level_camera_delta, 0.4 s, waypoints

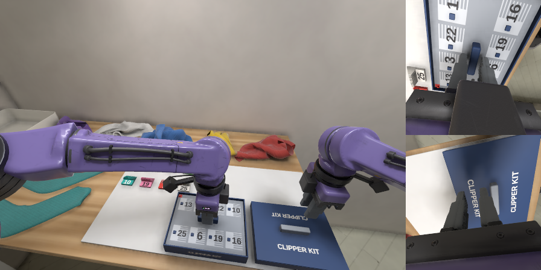R 278 429 261, 0 100 0, -13 0 -99, 23. L 14 450 256, 0 100 0, -13 0 -99, 22. Base. Camera 521, 0 59 81, 100 0 0

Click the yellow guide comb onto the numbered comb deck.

R499501501 L450470540500469500500 B500500500
